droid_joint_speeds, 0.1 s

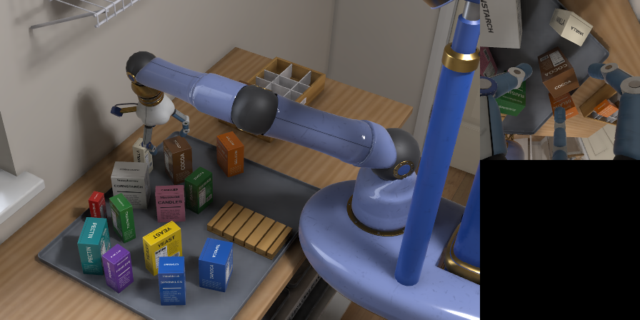R joints -48 61 -65 73 38 71 73, 619 76 158, 6 -28 -96, 11 -95 28, 81, tips 0 -49 147, 42 24 146, -42 24 146. Torso joints 573. Base. Camera -266 1177 1273, 39 -65 -65, -85 -52 1

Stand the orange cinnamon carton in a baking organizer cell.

[0.08, 0.04, -0.15, 0.31, -0.24, -0.20, -0.09, 0.43, 0.000, 0.000, 0.000, 0.000, 0.000, 0.000, 0.000, 0.000, 0.000, 0.000, 0.000, 0.000, 0.00]
